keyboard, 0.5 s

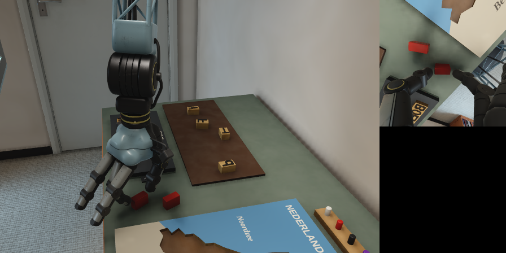R -113 501 578, -3 100 -3, -71 -5 -70, 44, tips 0 -34 175, 30 124 157, 0 32 178, -30 125 157. Camera 536, 0 50 87, 100 -1 0

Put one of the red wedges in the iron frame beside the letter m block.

> f7 x3 thumb 0 3 0 middle 0 -1 0
